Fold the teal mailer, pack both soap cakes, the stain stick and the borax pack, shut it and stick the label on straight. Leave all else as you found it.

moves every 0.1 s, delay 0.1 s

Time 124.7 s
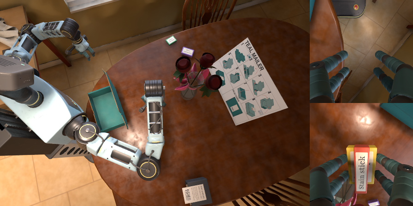C575 R500716306500600500423500564047t518469631i519532631m481532631r481469631e495688234 L402733386500600500423500564050t519533631i519467631m481467631r481533631e333711401

R499472500e501475503 L499472499e501474500
R499473500e501474502 L499473500e500474500
R499472499e501473501 L499473500e500473500
R498473499e500473501 L499474500e500474500
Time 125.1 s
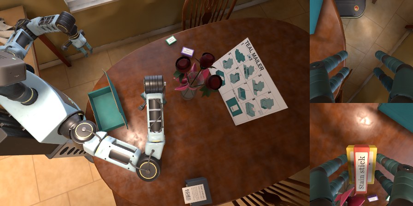C575 R500706306500600500423500564047t518469631i519532631m481532631r481469631e496679234 L402723386500600500423500564050t519533631i519467631m481467631r481533631e334702401

R498472499e501474501 L499473499e500474500
R499473500e501474501 L499474499e500474500
R499472500e501474502 L499473499e500474500
R499474500e501474501 L499474500e500474500
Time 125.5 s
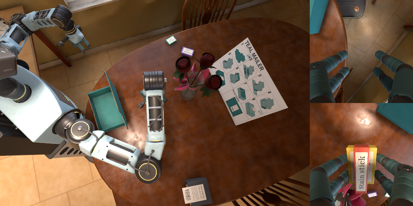C575 R500697306500600500423500564047t518469631i519532631m481532631r481469631e496670234 L402715386500600500423500564050t519533631i519467631m481467631r481533631e334693401

R499473499e501474501 L498473500e500474500
R499474499e500475501 L498475500e500475500
R499474499e501476502 L498474499e500475500
R498474500e501475502 L499475499e500475500
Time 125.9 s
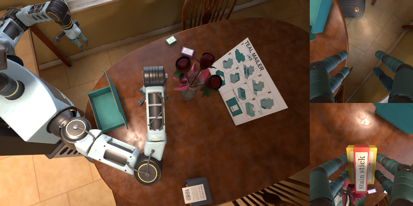C575 R500689306500600500423500564047t518469631i519532631m481532631r481469631e496661234 L401706386500600500423500564050t519533631i519467631m481467631r481533631e334684401

R498473500e501474502 L499474500e501474500
R499474500e500474501 L499475500e500475500
R499474499e500475501 L499475500e500475500
R499475499e500475501 L499475499e500475500
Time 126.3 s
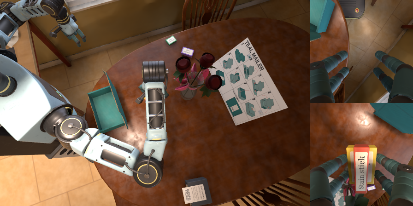C575 R500680306500600500423500564047t518469631i519532631m481532631r481469631e496653234 L402698386500600500423500564050t519533631i519467631m481467631r481533631e334676401

R499475499e500475501 L499476499e500475500
R499479499e500476500 L499479499e499476499
R499484499e500480500 L499484500e498481499
R498491499e500487501
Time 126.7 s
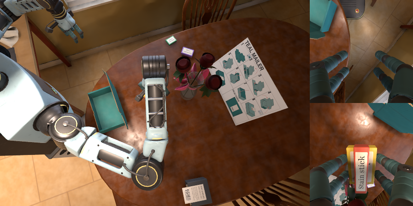C575 R500673306500600500423500564047t518469631i519532631m481532631r481469631e496645234 L402690386500600500423500564050t519533631i519467631m481467631r481533631e333668401

hold
hold
R499498500
hold
L498499499
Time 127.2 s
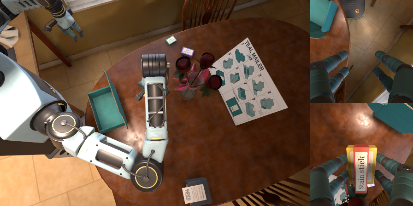C575 R500672306500600500423500564047t518469631i519532631m481532631r481469631e495641233 L402689386500600500423500564050t519533631i519467631m481467631r481533631e333665400

hold
B500500498
B501500491
B502499479
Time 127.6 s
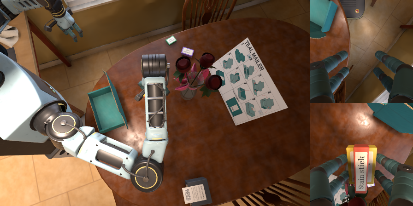C575 R500672305500600500423500564047t518469631i519532631m481532631r481469631e495641233 L402689386500600500423500564050t519533631i519467631m481467631r481533631e333665400

B504499467
B505498456
B506498446
B507497437
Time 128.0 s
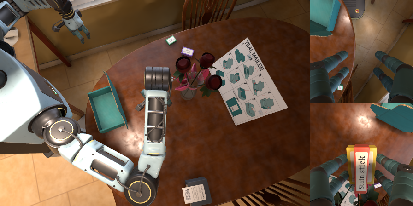C575 R503671294500600500430500572047t518469631i519532631m481532631r481469631e492641224 L413689384500600500430500572050t519533631i519467631m481467631r481533631e344665405

B508497430
B509497424
B509497420
B509496418
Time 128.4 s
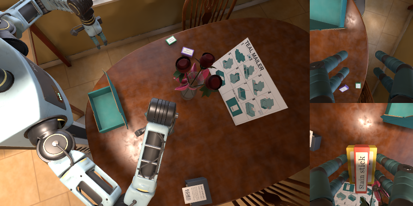C575 R505672269500600500447500585047t518469631i519532631m481532631r481469631e480641204 L436689376500600500447500585050t519533631i519467631m481467631r481533631e371665410

B509496418
B509496420
B509497423
B508497428
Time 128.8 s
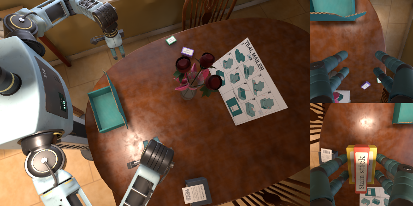C575 R501672241500600500468500595047t518469631i519532631m481532631r481469631e462641184 L459689361500600500468500595050t519533631i519467631m481467631r481533631e404665410

B507497435
B506497443
B505498453
B504499463
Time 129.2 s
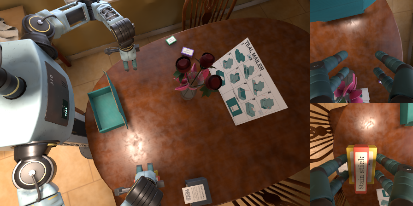C575 R493672220500600500486500599047t518469631i519532631m481532631r481469631e443641171 L474689346500600500486500599050t519533631i519467631m481467631r481533631e430665403

B503499475
B502500487
B500503491
B498511481
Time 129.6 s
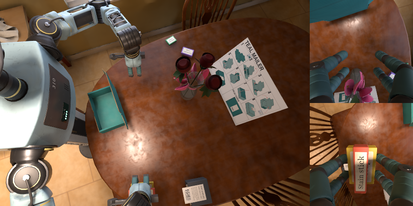C575 R490672213500600500492500600047t518469631i519532631m481532631r481469631e435641166 L479689340500600500492500600050t519533631i519467631m481467631r481533631e441665399

B497520463
B496529447
B495535438
B495537435
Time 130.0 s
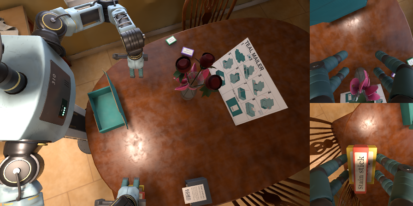C575 R479672211500600500504500600047t518469631i519532631m481532631r481469631e422641170 L482688338500600500503500600050t519533631i519467631m481467631r481533631e449665402

B495534439
B496528449
R500500498 B497519465
B499509483
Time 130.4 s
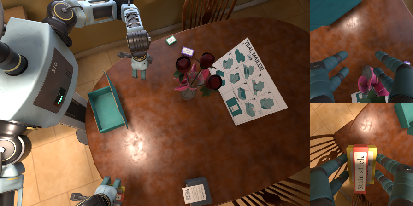C575 R462671212500600500520500598047t518469631i519532631m481532631r481469631e398641180 L486689337500600499520501598050t519533631i519467631m481467631r481533631e465665403

B500506495
B500512497
B500524493
B500535489
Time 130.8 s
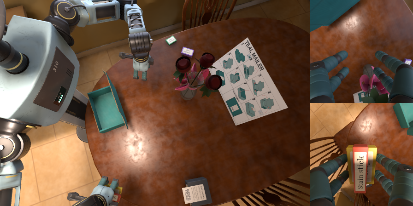C575 R461672212500600501522499597047t518469631i519532631m481532631r481469631e394641184 L488688336500600500522500598050t519533631i519467631m481467631r481533631e469665405

B500545487
B500553484
B500559482
B501564480
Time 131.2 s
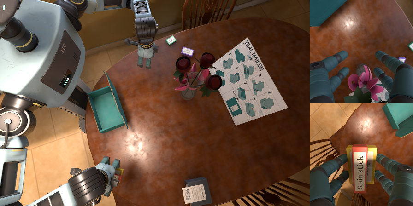C575 R461671230500600500526500597047t518469631i519532631m481532631r481469631e394641201 L493689353500600500526500597050t519533631i519467631m481467631r481533631e476665419

B501567479
B501568479
B500568479
B500566480
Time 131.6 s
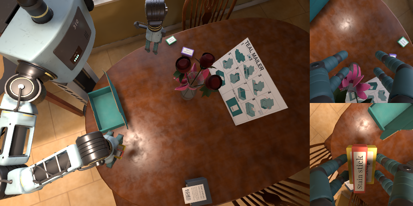C575 R462671252500600500532500595047t518469631i519532631m481532631r481469631e393641227 L502689373500600500532500595050t519533631i519467631m481467631r481533631e489665440

B501562481
B501556483
B500549485
B500540487
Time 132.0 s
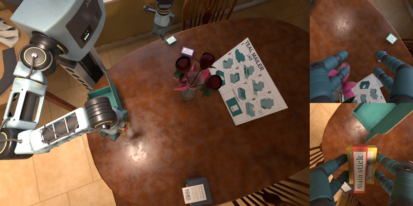C575 R465671274500600500537500593047t518469631i519532631m481532631r481469631e395641252 L511689392500600499537501593050t519533631i519467631m481467631r481533631e502665459

B500531490
B500520493
B500510497
hold
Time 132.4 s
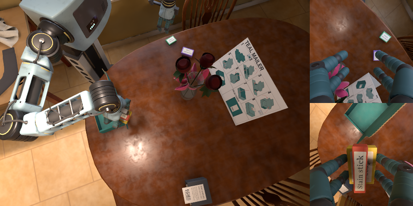C575 R467671283500600500539500592047t518469631i519532631m481532631r481469631e395641266 L516689400500600499539501592050t519533631i519467631m481467631r481533631e509665469

hold
hold
hold
hold
